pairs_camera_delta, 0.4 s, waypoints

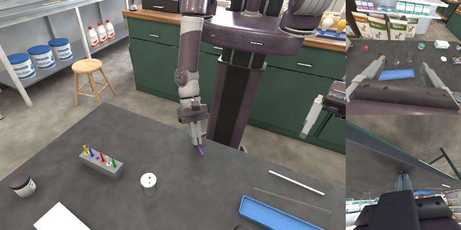R 83 90 706, 17 98 13, 95 -19 23, 5. L 315 54 394, -54 81 -20, -77 -39 51, 94. Camera 542, 1 -76 -65

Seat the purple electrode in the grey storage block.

R: position x=+0 y=-1 z=-1 rotation rx=+0.6 ry=+0.0 rz=+0.0 grip=-4 | L: position x=+0 y=+0 z=+0
